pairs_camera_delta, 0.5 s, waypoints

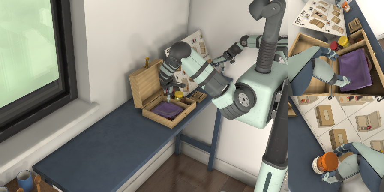R 451 -151 2225, -5 85 52, -92 -23 30, 63, tips 12 2 104, 20 77 105, 5 76 105, -9 34 55. L 130 2 1847, 1 85 52, -12 52 -84, 60, tips 13 -2 105, 20 -75 105, 6 -75 105, -9 -34 55. Base. Camera 1119, 2 -84 -54

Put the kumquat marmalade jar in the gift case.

R: position x=+0 y=+6 z=+4 rotation rx=-0.3 ry=-0.1 rz=+0.1 thumb thumb_x=+0 thumb_y=-1 thumb_z=+0 index index_x=+0 index_y=+0 index_z=+0 middle middle_x=+0 middle_y=+0 middle_z=+0 ring ring_x=+0 ring_y=+0 ring_z=+0 | L: position x=-10 y=+7 z=-19 rotation rx=+0.1 ry=+0.1 rz=+2.5 grip=+1 thumb thumb_x=+0 thumb_y=+1 thumb_z=+0 middle middle_x=+0 middle_y=+0 middle_z=+0 ring ring_x=+0 ring_y=+0 ring_z=+0 | base forward=+0 left=+0 turn_left=+0.0
